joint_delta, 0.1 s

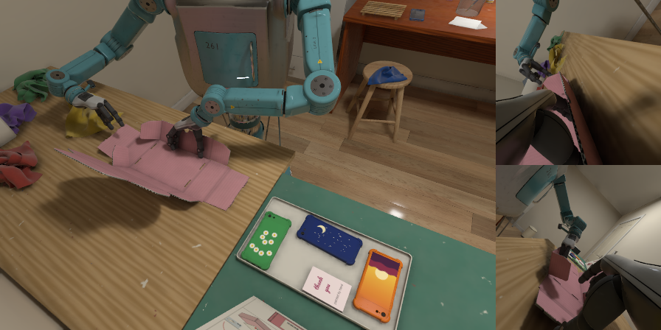R joints -8 49 21 98 117 -81 -82, 364 -348 62, 16 47 -87, 28 82 50, 54, tips 15 0 125, 15 94 126, 6 43 74. L joints 68 18 -88 104 55 -48 -21, 396 -86 16, 31 -9 -95, 22 97 -2, 85, tips 12 4 124, 17 -96 126, 4 -96 125. Torso joints 271. Base. Camera 979 289 664, -63 -19 -75, -22 97 -6

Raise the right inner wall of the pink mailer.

R525492488461518479475501t500499500i500499500m500500500 L493492488474501501489485t504493501i503503501m500501500 T499 B500500500
